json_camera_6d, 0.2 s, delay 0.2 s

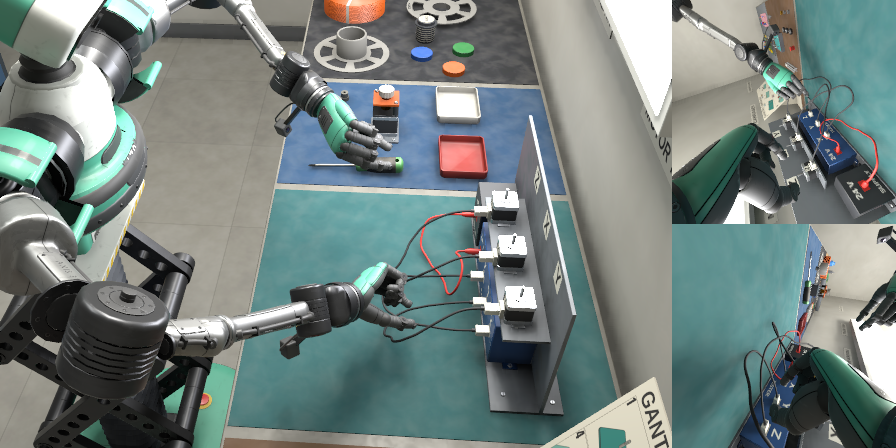R 114 143 1165, 83 40 38, -5 -63 77, 16, tips 15 25 124, 15 69 125, 6 43 74, -10 40 66, -21 39 59. L 84 -120 1254, 92 33 22, 7 -68 73, 22, tips 15 -21 124, 15 -73 126, 6 -44 74, -10 -40 66, -21 -39 60. Base. Camera 1840, 0 -73 -68
{"right": {"position": [0.114, 0.143, 1.165], "rotation": [-0.552, 0.660, 0.509, -0.045, -0.634, 0.772], "gripper": 0.016, "thumb": [0.015, 0.025, 0.124], "index": [0.015, 0.069, 0.125], "middle": [0.006, 0.043, 0.074], "ring": [-0.010, 0.040, 0.066], "little": [-0.021, 0.039, 0.059]}, "left": {"position": [0.084, -0.120, 1.254], "rotation": [-0.391, 0.655, 0.646, 0.066, -0.680, 0.730], "gripper": 0.022, "thumb": [0.015, -0.021, 0.124], "index": [0.015, -0.073, 0.126], "middle": [0.006, -0.044, 0.074], "ring": [-0.010, -0.040, 0.066], "little": [-0.021, -0.039, 0.060]}, "base": [0.000, 0.000, 0.000]}

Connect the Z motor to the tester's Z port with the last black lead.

{"right": {"position": [0.091, 0.123, 1.143], "rotation": [-0.552, 0.660, 0.509, -0.045, -0.634, 0.772], "gripper": 0.022, "thumb": [0.015, 0.021, 0.124], "index": [0.015, 0.072, 0.125], "middle": [0.006, 0.043, 0.075], "ring": [-0.010, 0.040, 0.066], "little": [-0.021, 0.039, 0.060]}, "left": {"position": [0.084, -0.120, 1.254], "rotation": [-0.391, 0.655, 0.646, 0.067, -0.680, 0.730], "gripper": 0.022, "thumb": [0.015, -0.021, 0.124], "index": [0.015, -0.073, 0.126], "middle": [0.006, -0.044, 0.074], "ring": [-0.010, -0.040, 0.065], "little": [-0.021, -0.039, 0.060]}, "base": [0.000, 0.000, 0.000]}
